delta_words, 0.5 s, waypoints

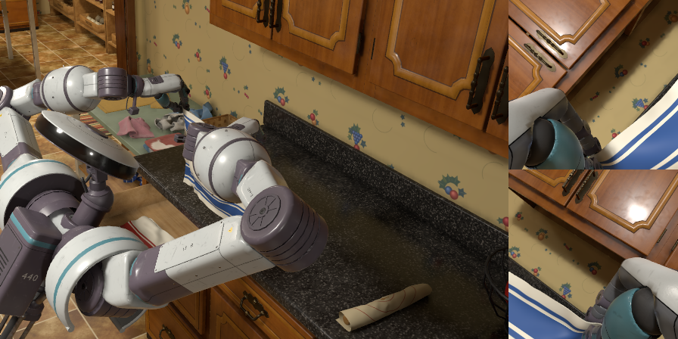R 40 723 1432, 37 82 45, 52 -58 63, 0, tips 23 50 154, 31 63 155, 8 60 154. L -181 722 1726, 38 78 50, -75 58 -32, 0, tips 20 -48 154, 30 -63 155, 6 -59 153. Base. Camera 1957, 3 47 88, 100 -6 0

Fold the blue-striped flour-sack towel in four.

R right 7 down 20 away 3 tipnear 1 tipleft 1 open 1t503535484i497475488m499490495 L right 4 down 20 away 5 tipleft 1t505465484i498525488m501509495 B500500500
